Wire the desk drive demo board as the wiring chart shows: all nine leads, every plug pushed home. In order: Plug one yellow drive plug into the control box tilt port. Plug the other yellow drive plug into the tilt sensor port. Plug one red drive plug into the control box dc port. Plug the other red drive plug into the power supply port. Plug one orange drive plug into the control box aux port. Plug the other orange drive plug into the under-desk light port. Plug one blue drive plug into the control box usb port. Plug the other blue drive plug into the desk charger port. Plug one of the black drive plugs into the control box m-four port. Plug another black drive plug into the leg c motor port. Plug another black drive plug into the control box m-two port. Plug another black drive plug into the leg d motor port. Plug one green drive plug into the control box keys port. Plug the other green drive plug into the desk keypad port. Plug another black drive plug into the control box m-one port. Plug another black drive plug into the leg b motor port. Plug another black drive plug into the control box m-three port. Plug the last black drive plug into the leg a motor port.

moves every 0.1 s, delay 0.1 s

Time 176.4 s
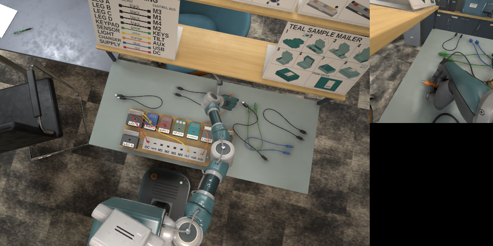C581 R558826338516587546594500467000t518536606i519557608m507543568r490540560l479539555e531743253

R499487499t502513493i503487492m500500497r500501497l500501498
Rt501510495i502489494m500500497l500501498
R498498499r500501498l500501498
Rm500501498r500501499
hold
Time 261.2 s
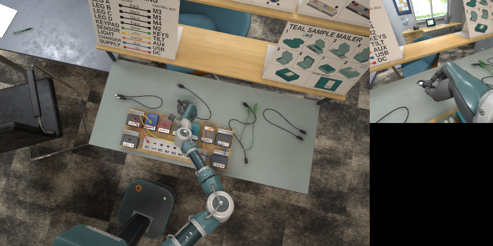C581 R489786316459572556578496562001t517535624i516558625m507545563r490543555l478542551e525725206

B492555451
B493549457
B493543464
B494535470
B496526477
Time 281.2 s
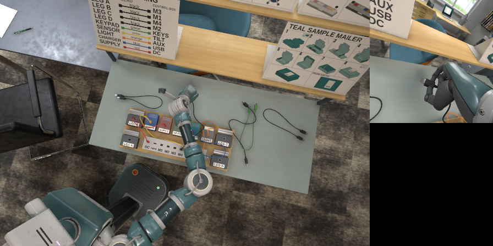C581 R494790329488599507555500583005t519532607i518560609m506545562r490543556l478542551e506727225

R518489478494469482500t501523485i504478484
R519492478495469481500t501519489i504481488m500501499l500501499
R518494478497470481500t500514492i503485491m500501498r500501498
R518495477500470481500t499511494i502488493m500501499r500501499e516488476
R519497476502470481500e517488470
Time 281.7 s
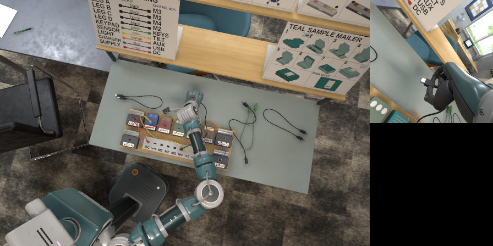C581 R505784318521598499503501600006t519532607i518560609m506545561r490544555l478543550e515719216

R520499476504469481500t500513493i503487492m500500501r500500501e516491468
R520501475506469482500l501499501e515494465
R521501475508470483500r500499501e514491462
R521501474510470484500t501515491i502484490
R519503476511471486500t501519489i502481487m500499501
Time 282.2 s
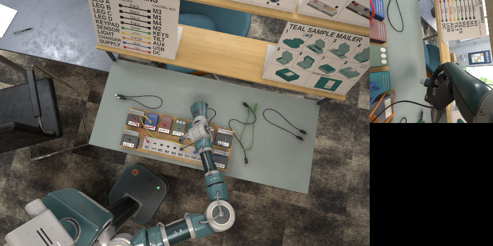C581 R516783307545587522455500589006t519532607i520560609m506546562r490544556l478542551e523714198

R514504481509477490500t502521487i504479485
R513501488507486493500t502523485i505478484
R512499491506490494500t501521487i504479486e494457518
R508500490505490495500t501523485i505478484e494470514
R505502488504489496500e497486506
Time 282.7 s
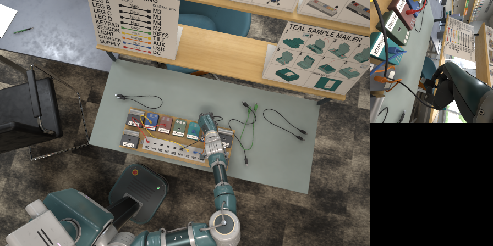C581 R526784299546571553424500565005t519532607i518560608m506545563r490543556l478542551e524698194

R509502488505489496500t501519489i504481488m500501499r499501499l500501499e500498499
R517505481509483495500t500515492i503485491m500501498r499501498e504512489
R527509473514476493500t499511494i502488493e505523485
R536514464516473493500t499513493i503487492m500499500r500500499
R538519462515475495500t500515491i504485490m500500501r500500501l500499501
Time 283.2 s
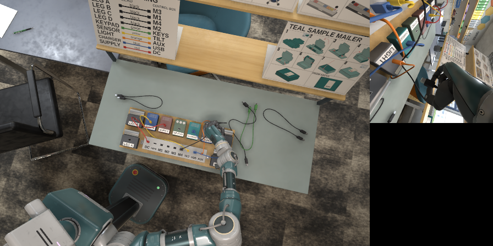C581 R532785292535559572410500544006t519532607i518560608m506546561r489544555l478543550e525699190

R528527471509484498500t501518490i504482489m500500501e498553495
R513533485t501520488i505480487e496553496
R504524493l501500500
Rt500516491i503484490r500500499
Rt499511494i502488493
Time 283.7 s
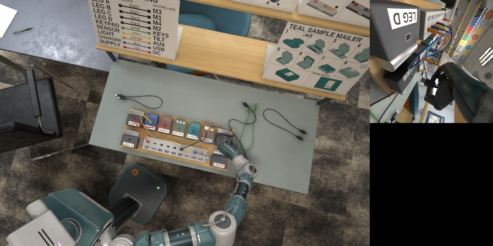C581 R546798279514544589401500516005t519532607i518560608m506545562r490544556l477542551e524719188

R498499500i502488493
hold
hold
R498509500499501498500
R498518500498502497500e496516501
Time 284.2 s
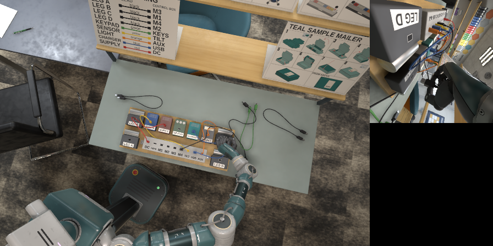C581 R546799279515544589401500517006t519532607i518560609m506545562r490543555l478542550e524720188

R498517500498502497500e496516499
R499510499e497513500
R498507499e497511502
R498506499
hold
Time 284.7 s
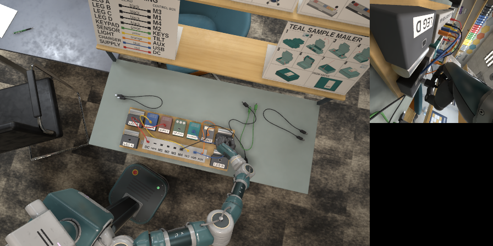C581 R546806279518545587402504519006t519532607i518560608m506545562r490543555l478542550e523725188

R499501499500500500500t501513493i503487492r500500501
Rt501515491i504484490
Rt501518490i503482488
Rt502520488i504480487
Rt502523485i505478484
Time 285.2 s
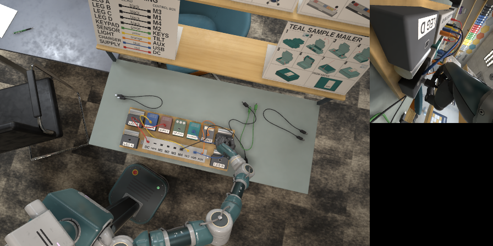C581 R546806279518545587402503519006t518532607i518560608m506545562r490543556l478542551e523726188

R498501499t502524485i505477483
R498501498
R498502498t502524484
R499502498
R499503498
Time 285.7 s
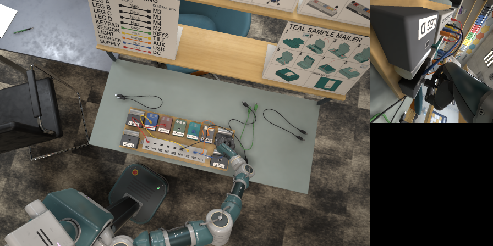C581 R546807279518545587402503519006t519532607i518560608m506545562r490543556l478542551e523726188

R499504498
R500505498
R500504498
R500505497
R501506497
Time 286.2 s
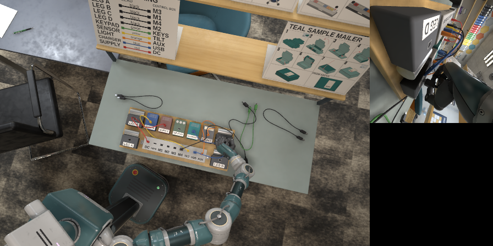C581 R546807279518545588402503518005t519532607i518560608m506545562r490543556l478542551e522728189

R501507497
R501508497
R501509497
R501510497
R501511496
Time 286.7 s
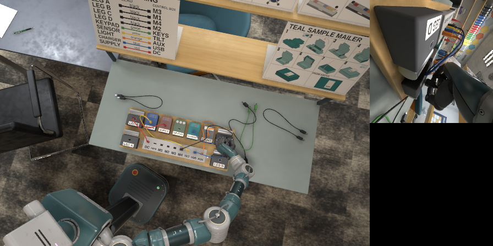C581 R546808279518545588402503518005t518533607i518561608m506545562r490543556l478542551e522729190

R501511496
R501512496
R501512496
R502510496
R502511496
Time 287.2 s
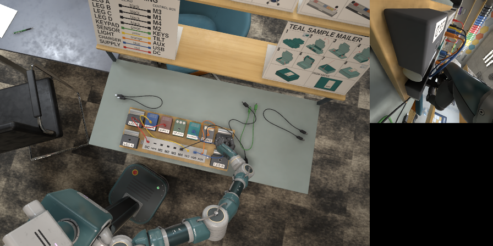C581 R546810279518545588402503518005t515534606i518561609m506545562r490543556l478542551e521731191

R502512496
R502512496
R502512496
hold
hold
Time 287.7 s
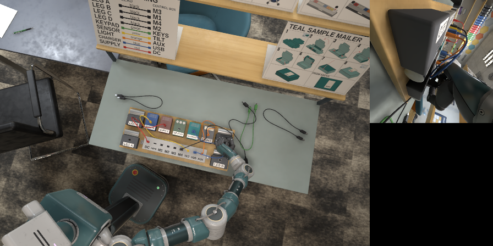C581 R546811279518544588402503518004t514534606i518562609m506545562r490543556l478542551e520732192

hold
R500504498500500499500t504513493i503484492
R498499500t500501500i500498500
R498498501t500499500i500501500
R498497499t500498500i500501500
R497496495t500497500i500501499
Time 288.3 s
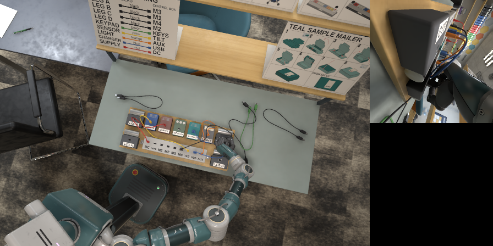C581 R546811279518545588402503518006t514534606i517563609m506545562r490543556l478542551e521731190

R496495490t500497501i500502499
R495494483498500501500t500497500i500503499
R495492477494500501500
R493490471489500502500t502498500m500499505r500498503l500498504
R492487466485500503500i500500499m500499506r500499503l500499503e508472473
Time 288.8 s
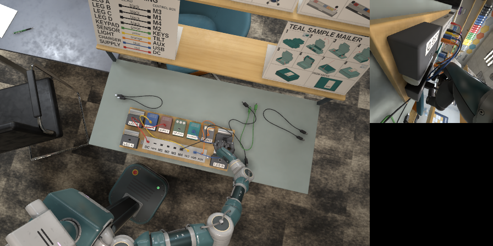C581 R545809272518548586402503519012t514529606i517567608m506545562r490543556l478542551e524726183

R492484464483500503500t503499501m500500506r500498506l501498505e506473470
R493480465482499503500i500499500m500500506r500499503l501499503e504476472
R494475471481499504500m500499505r500500502e502476478
R495473478482500504500m500499504r500500502l500500502e501479484
R496481489488500502500e500487492
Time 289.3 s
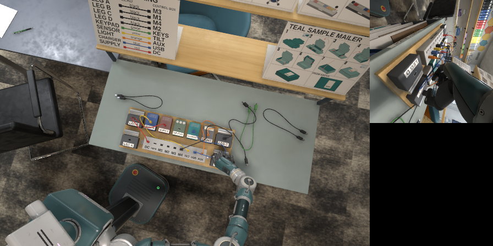C581 R542801254514572568402503517012t517528607i517566608m506544572r490541562l478539556e526711168

R497492496r500500502e500497498
Rm500500501r500500502l501500502
hold
hold
Rt501497504i499504506
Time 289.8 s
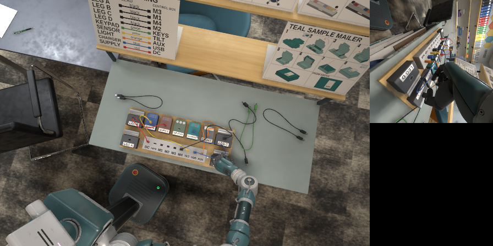C581 R541796251513579561402503517012t517528607i517566608m506543574r490541565l479539559e526708165

Rt501487513i498516514
Rt501475517i498530515r500499501
Rt499468512i499532508
Rt499474503
Rt497486499i500508499
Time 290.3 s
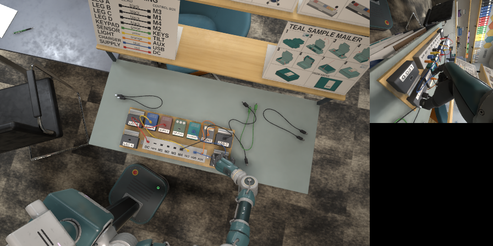C581 R541796251513579561401503517053t518503625i515598625m506543574r490540566l479539559e526708165

Rt498494498
hold
hold
hold
R498496500499500500500t500504502i500497501
R497478504499502501500t500510502i500489502e499495493
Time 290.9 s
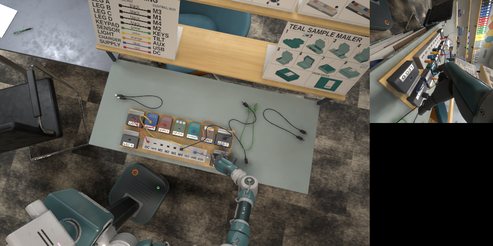C581 R541796251513579561401503517072t515488623i515605624m506543574r490540566l479539559e526708165

R493461510498505503500t500514501i500484501e499492488
R487461524496514508500i500487500e499493496
R480473537494524514500t500507500i500490500e501495509
R478486543495529519500i500489500
R479493542497530520500t500502498i500488500
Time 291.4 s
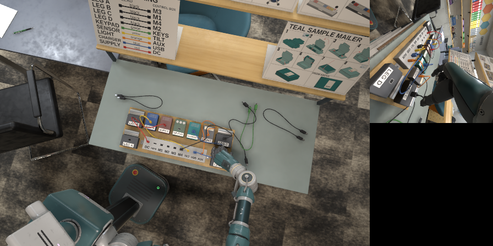C581 R536783260514584553407493536046t515504626i515587625m506543574r490540566l479539559e526704163

R480499538499530520500t500508500i500488500
R480499536501529520500t500512500i500488500
R480500537504529520500t500511500i500490500
R479500539506529519500t500510500i500494500
R479502538506526515500t500510500i500497500
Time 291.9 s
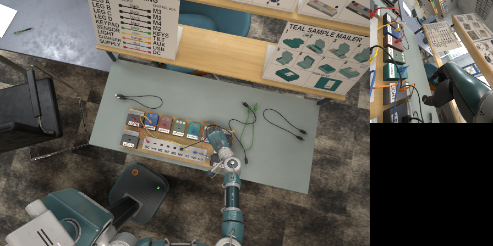C581 R527781281508588546445466576026t515515625i515568626m507543574r490540566l479539559e527707172

R481501533506520511500t500511500
R488501520504512506500t500504499i501493499
Rt501516495i503481494m500500497r500500498l500500498
Rt500501500i500500499m499500500r500501500l500500501
R499500499500500500500t500510498i500496498m500500499r500500499l500500499
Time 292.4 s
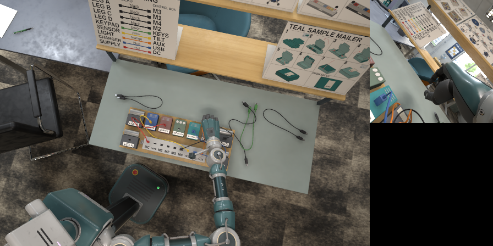C581 R520781295507586550476453585007t516529623i516558624m507543573r490540566l479539559e526717177

Rt499495502i498511503m500500502r500500501l500500501
Rm500500501
hold
B501497500
R498499499 B503491500
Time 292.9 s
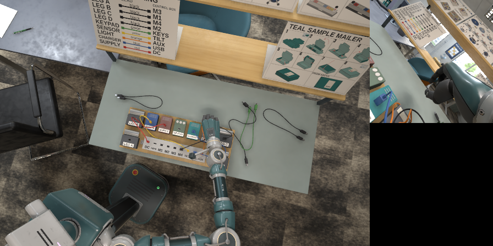C581 R520782295507586550476453585010t515529624i515564625m506544574r490540566l479539559e526717177

Ri500501500 B505484500
B508478500
B510472500
B512466499
B513462499
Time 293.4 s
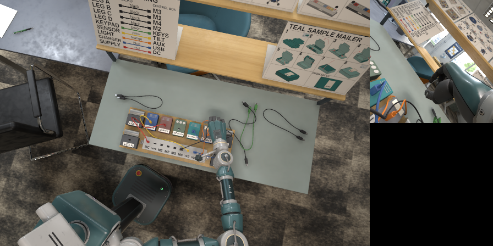C581 R529782293507586550476453585011t515528624i515565625m506544574r490540566l479539560e535718174

B515458500
B516455500
B517452500
B518450499
B518449499
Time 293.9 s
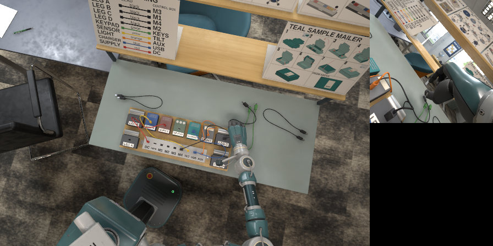C581 R552782287507586550477453585011t515528624i515565625m506544574r490540566l479539560e558717169

B518449499
B518450500
B518451500
B516453500
B515457499
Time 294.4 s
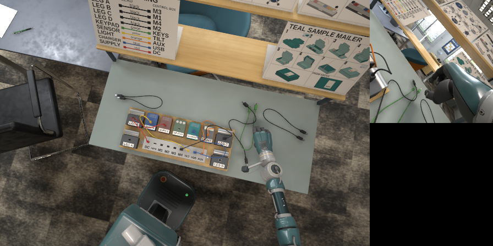C581 R577781281507586550477453585011t515528624i515565625m506544574r490540566l479539560e585717162

B514461499
B513465499
B510470500
B508476500
B506482500
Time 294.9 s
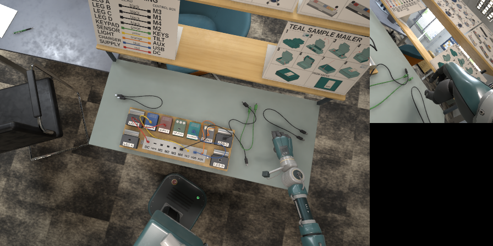C581 R599782276507586550477453585011t515528624i515565625m506544574r490540566l479539560e606717157

B504489500
B502495500
hold
hold
hold
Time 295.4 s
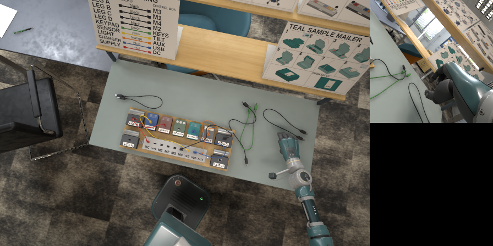C581 R606781274507586550477453585011t515528624i515565625m506544574r490540566l479539560e611717156

hold
R491499518495507506500
R482498536489514512500
R478497546487518517500
R481498542486521519500
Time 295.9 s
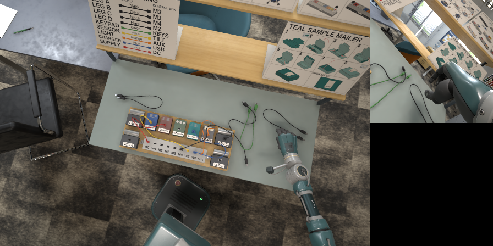C581 R603782281504590543489457590011t515528624i515565625m506544574r490540566l479539560e611712166

R484498535488522521500
R486496532490522522500
R486498530492522523500
R486499531494522523500e477493541
R485504531497522524500e484514527
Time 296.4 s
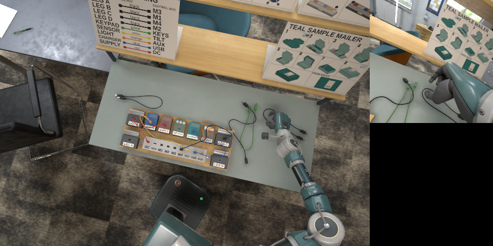C581 R594781300480594527537482591011t515528624i515565625m506544574r490540566l479539560e601697195

R485510529499522525500e491534518
R486520526501522525500e491546512
R488529522503521524500e488548512
R490542515505519521500e485551510
R493550508506516516500e483552508
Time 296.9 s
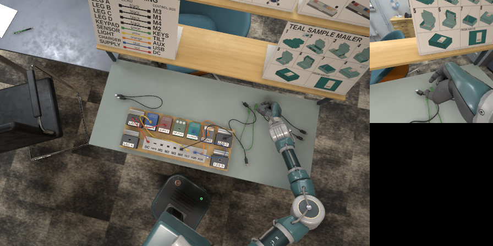C581 R588787314455581537569506572011t515528624i515565625m506544574r490540566l479539560e595712205

R496549502504509509500e482544506
R498539500502503503500e482530508
R499522499501501500500e488516507
R498508499
hold
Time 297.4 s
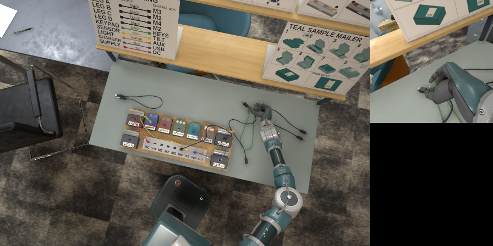C581 R586809318448569550579517559011t515528624i515565625m506544574r490540566l479539560e587731208

hold
hold
hold
R496499497
R496499496
hold
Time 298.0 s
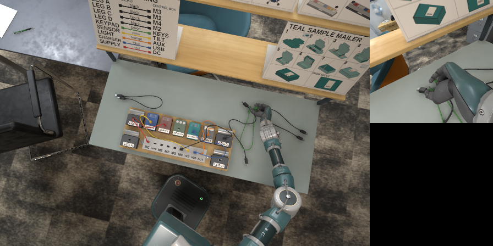C581 R586809318448569551579516559011t515528624i515565625m506544574r490540566l479539560e587731208

hold
hold
Ri499502501
Rt500492502i499511502
Rt500478502i499525502
Rt500467500i500533499
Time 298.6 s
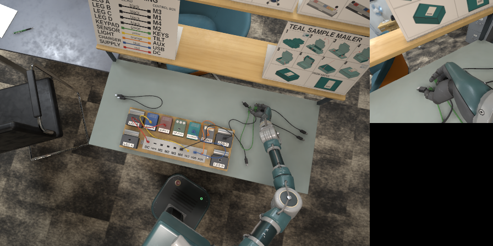C581 R586809318448569551579516559019t515523625i515572627m506544574r490540566l479539560e587732207

Rt501469497i501528496
hold
hold
Rt500497499
hold
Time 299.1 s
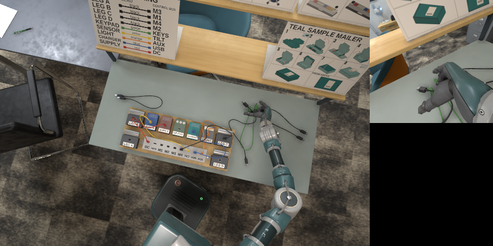C581 R586809318448569551579516559070t515488623i515603625m506544574r490540566l479539560e587732207

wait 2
R497478498499500500500t500507502i500497501
R498456497497501499500t500513502i500492501
R502440492492504495500t500515500i500488500e521458491
R505441484486507492500t500511497i500490497e517450494
R513451471480510490500t500508492i500491490e513448494
